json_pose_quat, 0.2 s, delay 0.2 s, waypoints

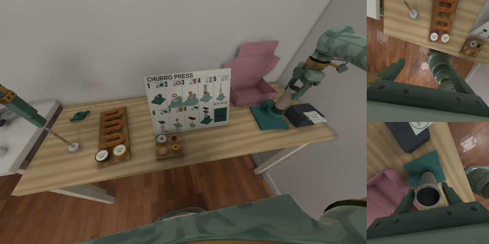R 509 -602 1004, 0 0 -100, -95 31 0, 68. L 362 329 1158, 0 0 -100, 7 -100 0, 110. Base. Camera 141 -14 1367, 61 -11 -78, -18 -98 0
{"right": {"position": [0.509, -0.602, 1.004], "rotation": [0.003, 0.588, -0.809, 0.000], "gripper": 0.068}, "left": {"position": [0.362, 0.329, 1.158], "rotation": [0.001, 0.999, 0.033, -0.001], "gripper": 0.110}, "base": [0.000, 0.000, 0.000]}

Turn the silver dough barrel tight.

{"right": {"position": [0.510, -0.602, 1.004], "rotation": [0.000, 0.755, -0.656, -0.002]}, "left": {"position": [0.362, 0.329, 1.159]}, "base": [-0.001, -0.001, 0.000]}
